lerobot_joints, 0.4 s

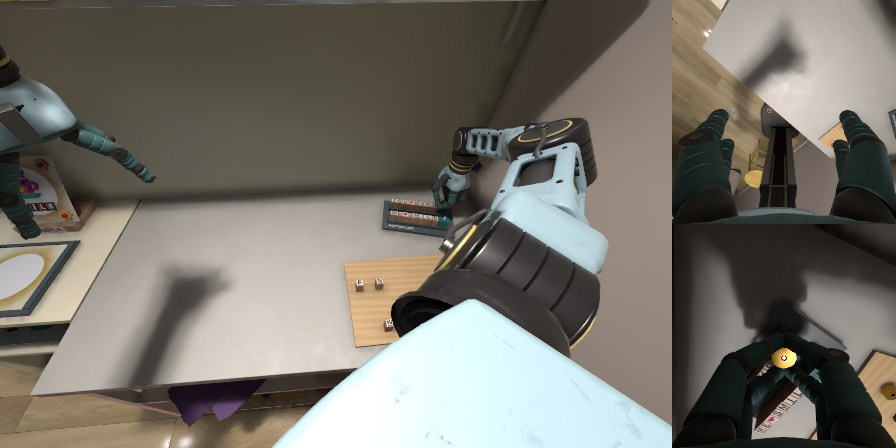R joints 8 89 -47 49 117 -61 155, 259 -730 866, 0 0 -100, -92 39 0, 0, tips 19 -5 131, 19 6 131, -19 6 131, -19 -5 130. L joints 122 -4 -107 48 -54 98 -39, 513 -31 1225, 0 0 -100, 0 -100 0, 112, tips 19 66 131, 19 -66 131, -19 -66 131, -19 66 131. Torso joints 760. Base. Camera 106 -61 1457, 44 -48 -76, -74 -68 0
{"right_j1.pos": 8.0, "right_j2.pos": 89.1, "right_j3.pos": -47.2, "right_j4.pos": 49.1, "right_j5.pos": 117.3, "right_j6.pos": -60.6, "right_j7.pos": 154.9, "right_grip.pos": 0, "right_thumb_x.pos": 19.1, "right_thumb_y.pos": -5.4, "right_thumb_z.pos": 131.4, "right_index_x.pos": 18.6, "right_index_y.pos": 6.0, "right_index_z.pos": 131.3, "right_middle_x.pos": -18.6, "right_middle_y.pos": 6.3, "right_middle_z.pos": 130.8, "right_ring_x.pos": -18.6, "right_ring_y.pos": -5.5, "right_ring_z.pos": 130.3, "left_j1.pos": 122.3, "left_j2.pos": -4.4, "left_j3.pos": -106.5, "left_j4.pos": 48.2, "left_j5.pos": -53.9, "left_j6.pos": 98.4, "left_j7.pos": -39.5, "left_grip.pos": 100, "left_thumb_x.pos": 18.6, "left_thumb_y.pos": 66.1, "left_thumb_z.pos": 131.0, "left_index_x.pos": 18.6, "left_index_y.pos": -66.1, "left_index_z.pos": 131.0, "left_middle_x.pos": -18.6, "left_middle_y.pos": -66.1, "left_middle_z.pos": 131.0, "left_ring_x.pos": -18.6, "left_ring_y.pos": 66.1, "left_ring_z.pos": 131.0, "t1.pos": 759.8, "forward.pos": 0.0, "left.pos": 0.0, "turn_left.pos": 0.0}

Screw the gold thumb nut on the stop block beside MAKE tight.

{"right_j1.pos": 7.9, "right_j2.pos": 89.1, "right_j3.pos": -47.1, "right_j4.pos": 49.0, "right_j5.pos": 117.4, "right_j6.pos": -60.7, "right_j7.pos": 170.2, "right_grip.pos": 11, "right_thumb_x.pos": 18.1, "right_thumb_y.pos": -14.9, "right_thumb_z.pos": 131.5, "right_index_x.pos": 18.6, "right_index_y.pos": 14.2, "right_index_z.pos": 131.4, "right_middle_x.pos": -18.6, "right_middle_y.pos": 14.6, "right_middle_z.pos": 131.0, "right_ring_x.pos": -18.6, "right_ring_y.pos": -15.0, "right_ring_z.pos": 131.7, "left_j1.pos": 122.2, "left_j2.pos": -4.5, "left_j3.pos": -106.5, "left_j4.pos": 48.1, "left_j5.pos": -53.9, "left_j6.pos": 98.4, "left_j7.pos": -39.5, "left_grip.pos": 100, "left_thumb_x.pos": 18.6, "left_thumb_y.pos": 66.1, "left_thumb_z.pos": 131.0, "left_index_x.pos": 18.6, "left_index_y.pos": -66.1, "left_index_z.pos": 131.0, "left_middle_x.pos": -18.6, "left_middle_y.pos": -66.1, "left_middle_z.pos": 131.0, "left_ring_x.pos": -18.6, "left_ring_y.pos": 66.1, "left_ring_z.pos": 131.0, "t1.pos": 759.9, "forward.pos": 0.1, "left.pos": 0.0, "turn_left.pos": 0.0}
